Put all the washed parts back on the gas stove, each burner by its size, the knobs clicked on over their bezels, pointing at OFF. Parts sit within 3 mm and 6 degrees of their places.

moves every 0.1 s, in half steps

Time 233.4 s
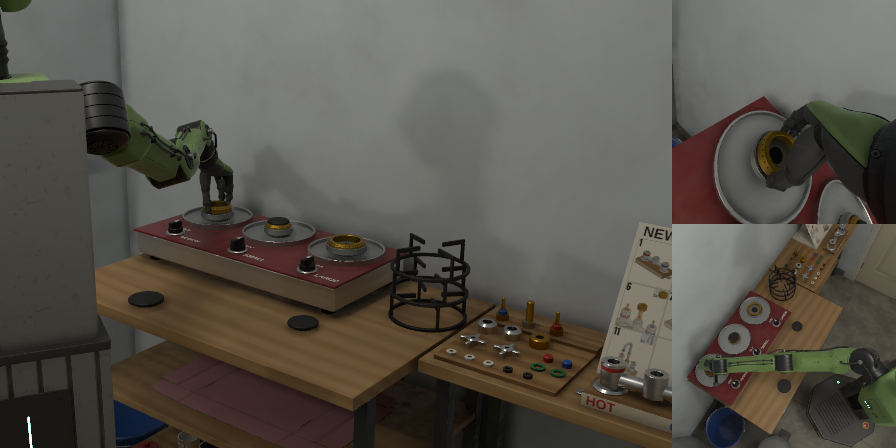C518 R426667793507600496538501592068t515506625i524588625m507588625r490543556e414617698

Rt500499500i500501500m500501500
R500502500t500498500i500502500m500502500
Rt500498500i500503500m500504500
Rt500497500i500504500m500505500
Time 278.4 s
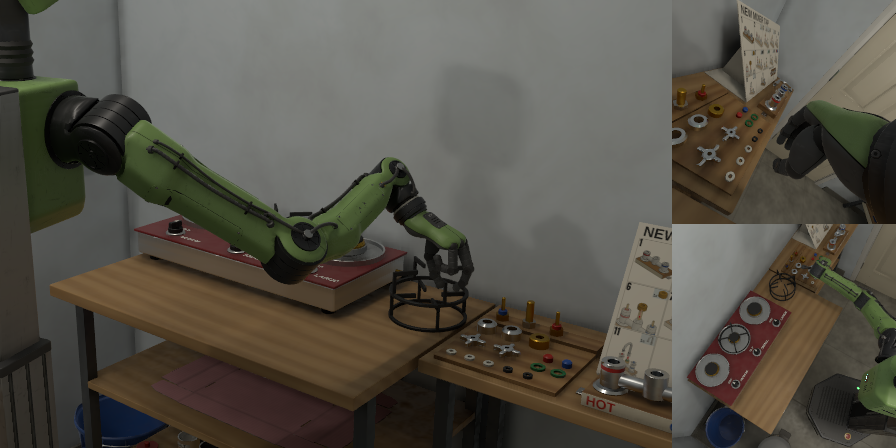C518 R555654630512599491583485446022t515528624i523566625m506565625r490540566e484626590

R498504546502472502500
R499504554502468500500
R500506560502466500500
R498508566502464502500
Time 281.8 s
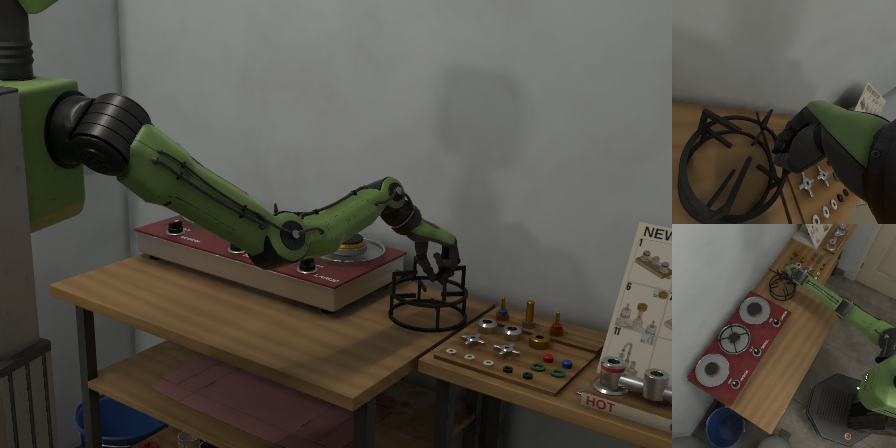C518 R556668677514599503596486524004t515536624i524554626m506556625r490540566e476631614

Rt502521491i498490495m499489494r500500499
Rt506541476i495480489m498479487r500500497
Rt510551461i493473483m498473481
Rt510549462r500500497
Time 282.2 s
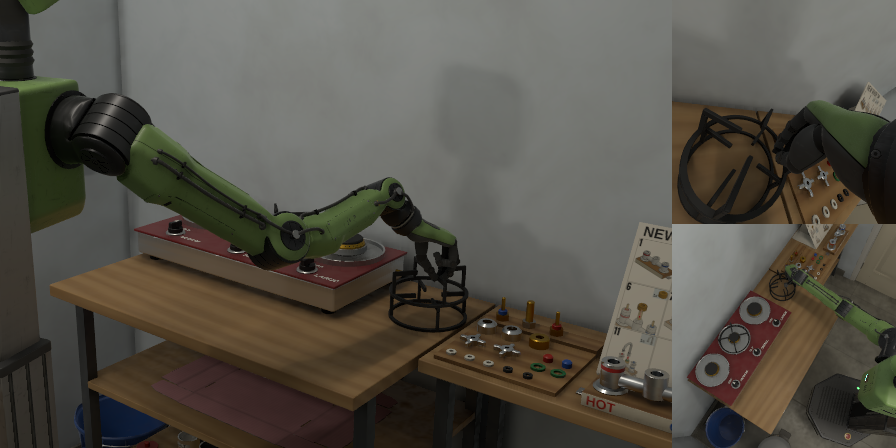C518 R556669677514599503596486524000t515539623i523553625m506554624r490540563e476631614

Rt510549463i493473483r500500497
hold
Rr500500497
R500496500
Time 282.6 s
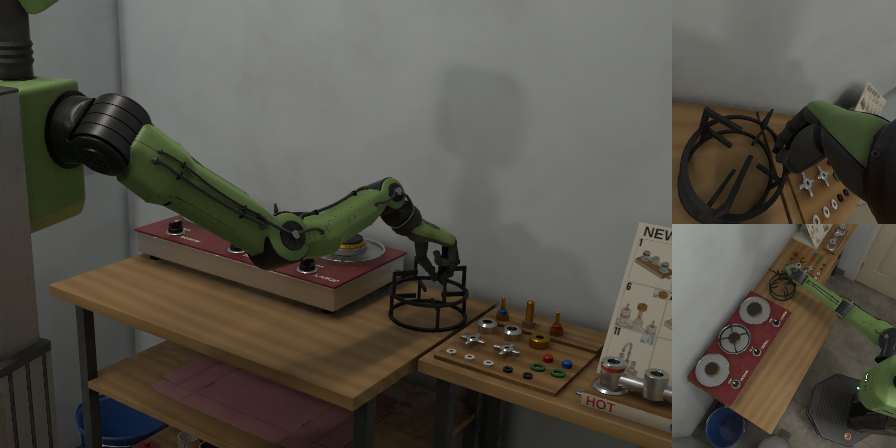C518 R556669677514599503596486524000t515539623i524553625m506554624r490541560e476631614

Rr500501497
hold
hold
R498478500500502500500i493472483r500501498
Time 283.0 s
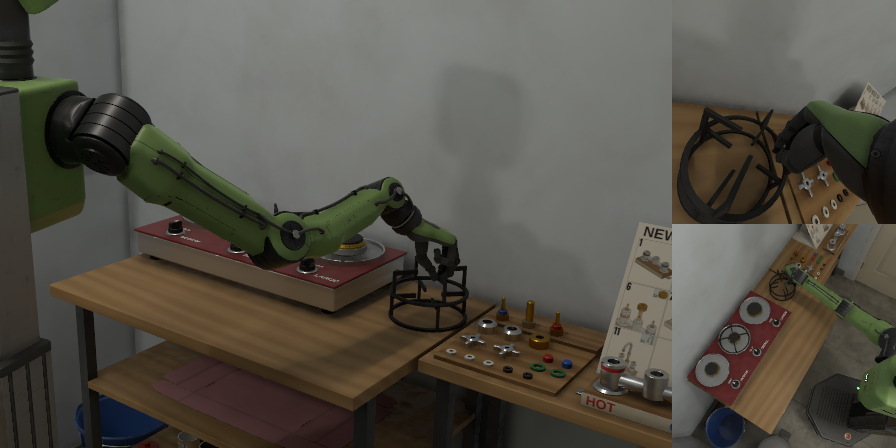C518 R556668677514599503596486524000t515539623i524553625m506554624r490542557e476631614

R498458502500504500500
R498442502500504500500
R498434496500506500500
R498428478500512500500
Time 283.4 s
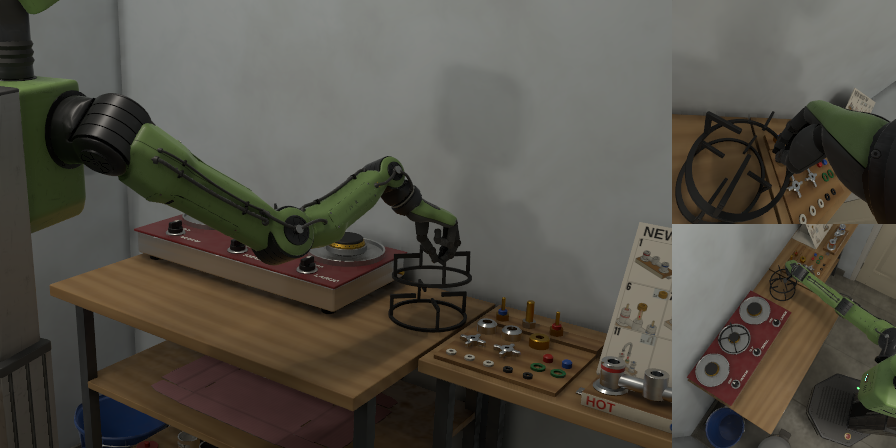C518 R556656677514599502597486520000t515539623i523553625m506553624r490542556e478628615

R498428458502520500500
R500434434502530500500
R500442418500536500500
R498452418500538502500
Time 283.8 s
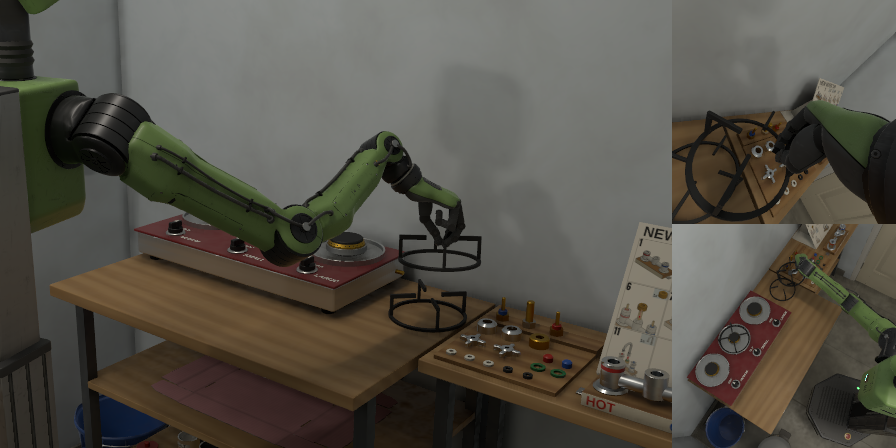C518 R556644662514599500599486498000t515539623i523553625m506553624r490542556e482626607

R497462430500534500500
R497474448500526500500
R499482466500518500500
R498490484t509549463i493471482m498475483r500501500
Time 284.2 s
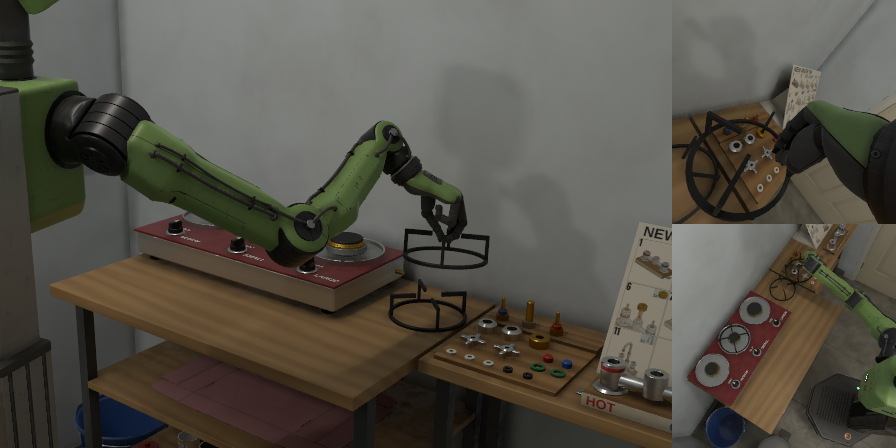C518 R555639652514599498597486481000t515539623i523553625m506553624r490542556e485624602

hold
hold
hold
B500500503
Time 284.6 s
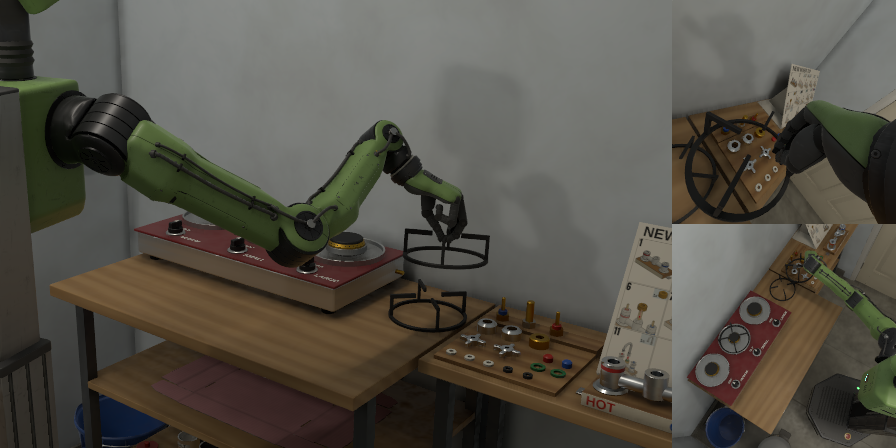C518 R555639652514599497597486481000t515539623i523553625m506553624r490543556e485623601

B500500514
B500500530
R496498504 B500500546
B500500559
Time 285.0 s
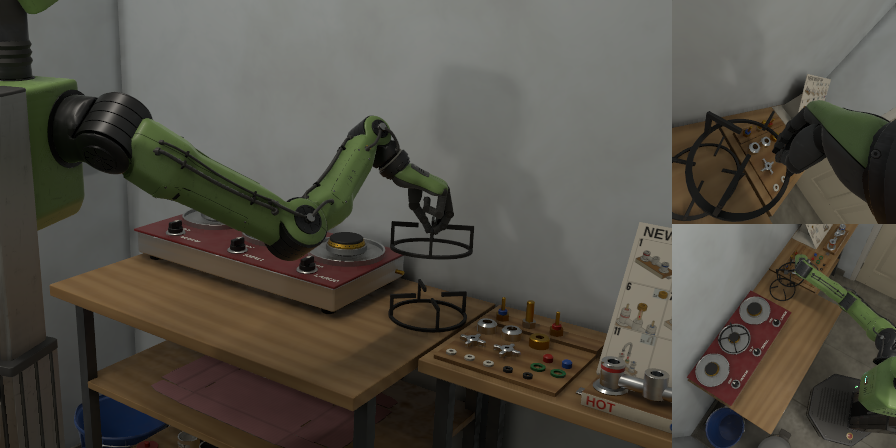C518 R548639670514599499599486491000t515539623i523553625m506553624r490543556e484623610

R496496504 B500500568
R496496502 B500500573
B500500574
B500500572
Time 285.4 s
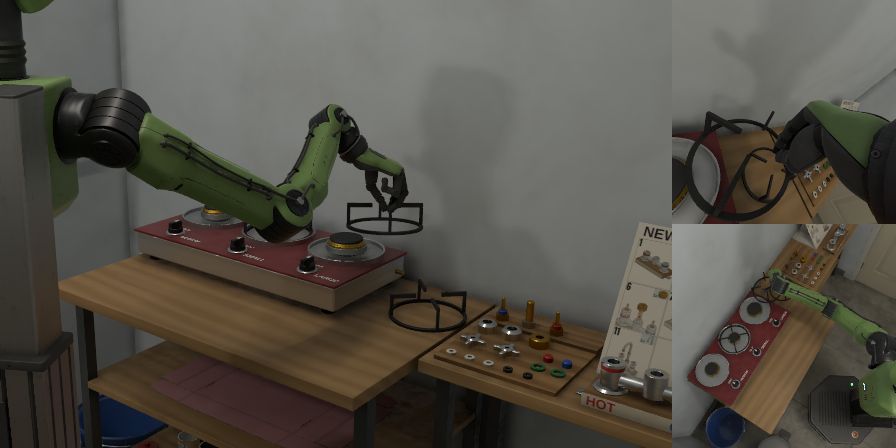C518 R527639706514599502598486512000t515539623i523553625m506553624r490543556e477624633

B500500566
B500500556
B500500544
B500500529
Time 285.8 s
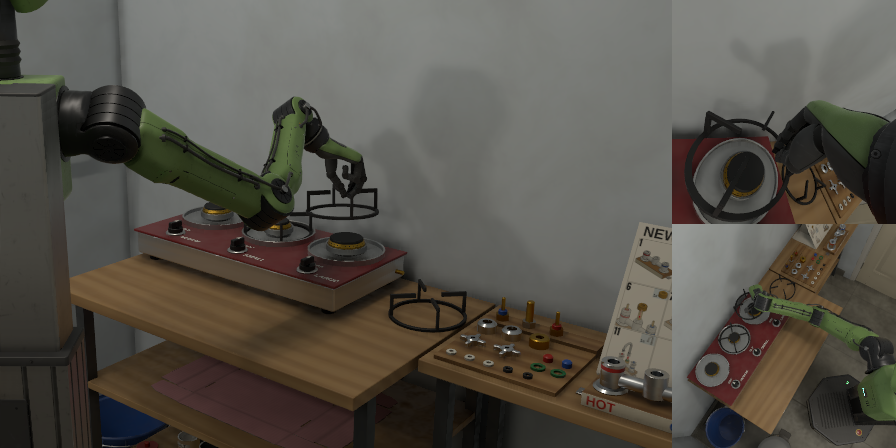C518 R507639729514599504595486527000t515539623i523553625m506553624r490543556e468624651

R502498500 B500500513
R504498498
hold
hold
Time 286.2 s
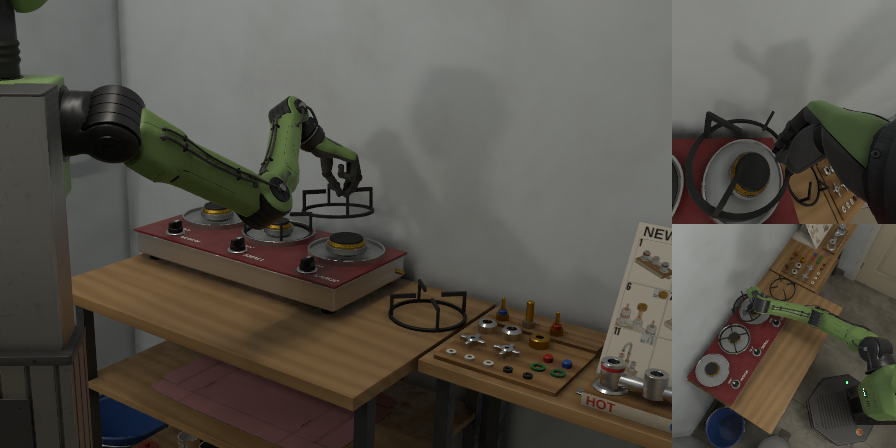C518 R506639730514599504595486527000t515539623i523553625m506553624r490543556e467624653

R496496502
hold
hold
Rt508548464i493470481m498475484
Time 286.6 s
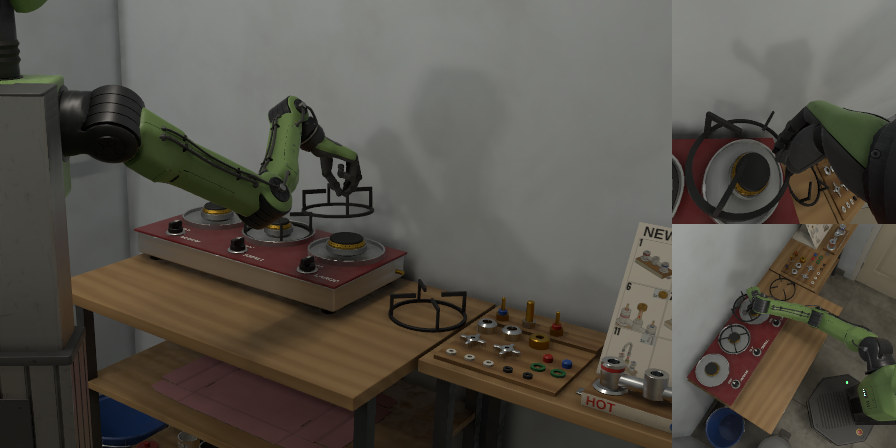C518 R506639731514599504595486527000t515539623i523553625m506553624r490543556e467623653

hold
hold
R503508490500506500500
R510520477500512500500
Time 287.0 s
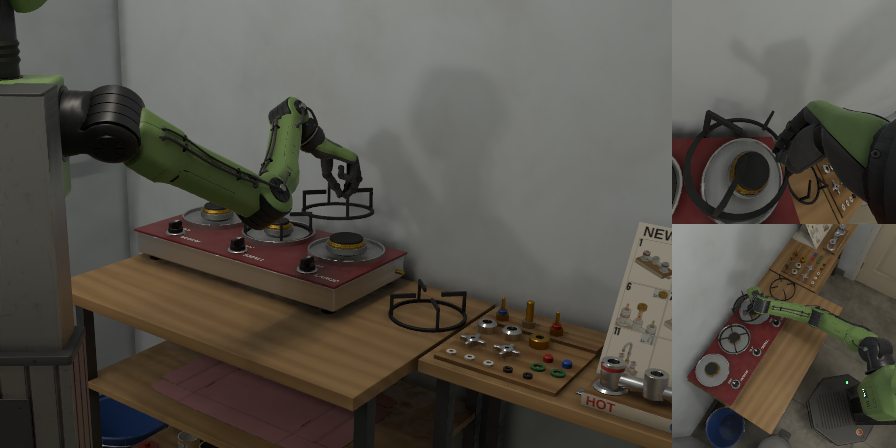C518 R506640730514599504595486526000t515539623i523553625m506553624r490543556e467624653

R515530466500518500500
R515532464502520500500
R511528471502518500500
R508518479500512500500
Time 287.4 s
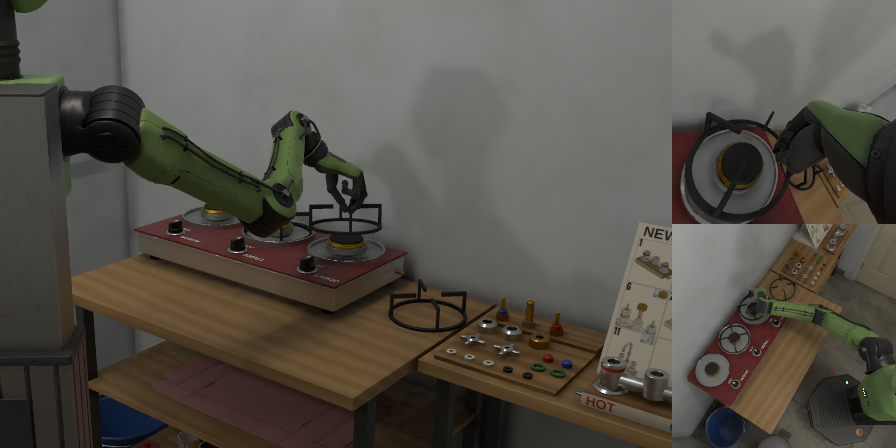C518 R510647723514599502598486513000t515539623i523553625m506553624r490543556e469626648

R505508489
R502502496500502500500
hold
hold
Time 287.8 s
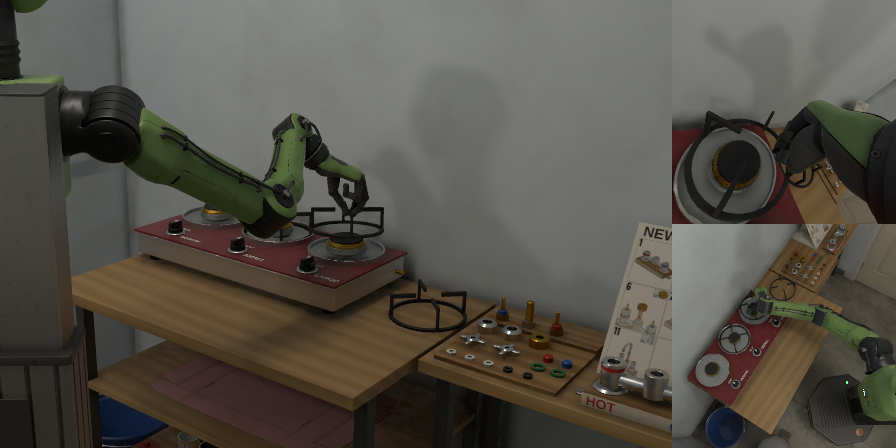C518 R510648722514599501598486511000t515539623i523553625m506553624r490543556e469626647

hold
hold
hold
hold
hold
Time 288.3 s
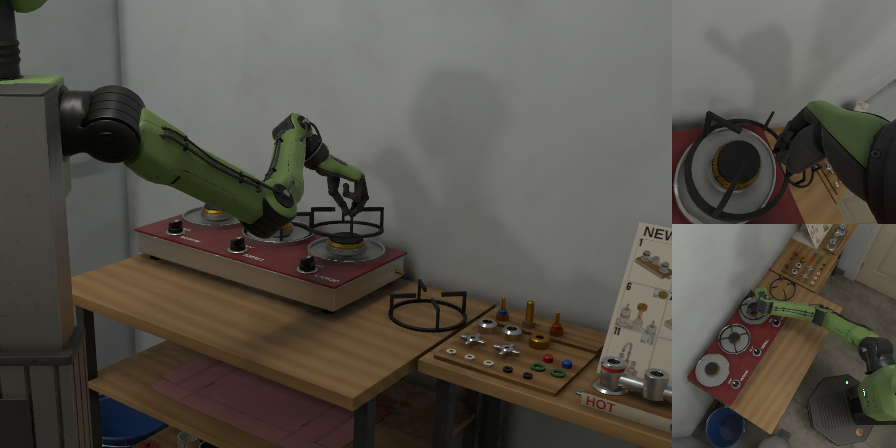C518 R510648722514599501598486511000t515539623i523553625m506553624r490543556e469626647

R496498502
hold
hold
hold
